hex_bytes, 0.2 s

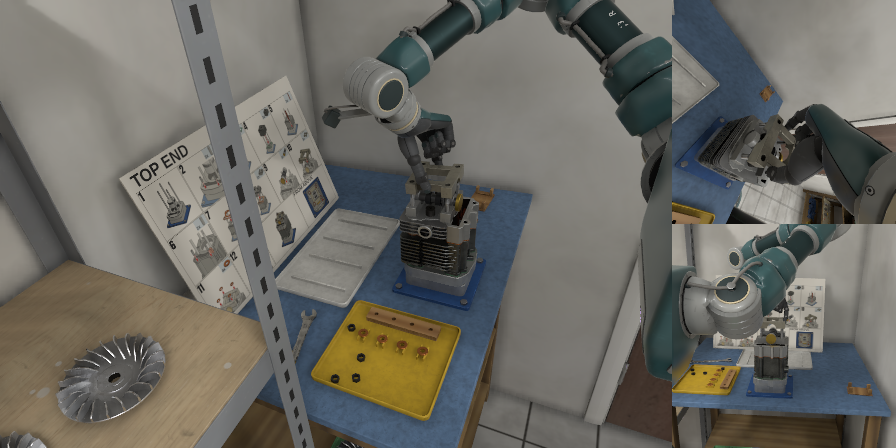R 126 411 728, 31 94 -15, 44 -1 90, 42, tips 15 8 124, 15 85 125, 6 45 63, -10 43 56, -22 42 51. Base. Camera 1443, -6 57 82, 99 10 0

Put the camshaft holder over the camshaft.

813801838800800800B8A800800800800800800800800800800800800800800800800800800
